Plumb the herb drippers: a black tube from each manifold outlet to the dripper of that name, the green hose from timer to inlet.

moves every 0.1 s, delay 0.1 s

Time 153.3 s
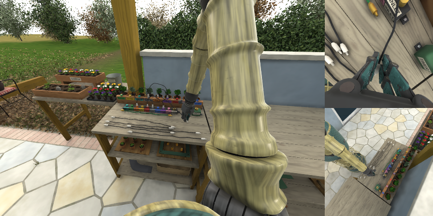C535 R544635416497598521589493546012e536476346 E464535

R491481516518506504500
R490481517518506504500
R489482518518506504500
R489483518518506504500e541504496
R489483518518506504500e539508499
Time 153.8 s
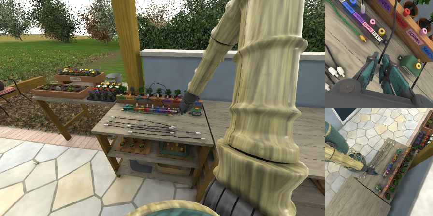C535 R539625425495585553594487531012e556471338 E464535

R489483518518506504500e537511503
R489483518518506504500e533513507
R489482518518506504500e530515510
R490483518518505504500e524517512
R491484519518505504500e518519515
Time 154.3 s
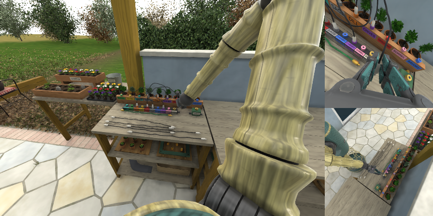C535 R533614436497559580598486513012e576478342 E464535

R491485520518506504500e514521519
R492486521518506504500e509522522
R495489522518506504500
R497492523518506504500
R499496523518506503500
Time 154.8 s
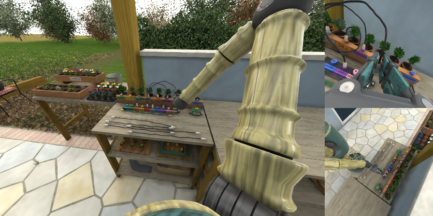C535 R530608447504533594600491499012e580487350 E464535

R500498524518506503500
R501499524518506504500e491531530
R503500525517505504500
R504502533511503502500
R505504540505501500500
